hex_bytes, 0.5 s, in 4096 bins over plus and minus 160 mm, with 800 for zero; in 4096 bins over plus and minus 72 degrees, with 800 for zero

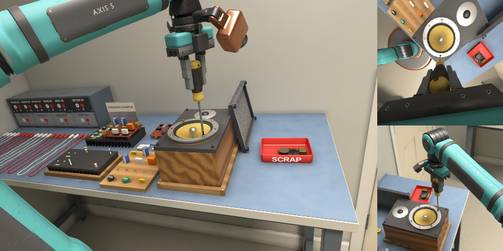R -8 168 615, -1 100 0, 75 1 66, 33. Camera 476, -6 42 91, 99 15 0

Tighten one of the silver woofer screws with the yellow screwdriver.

8068097B67FA7FEB9CCB0
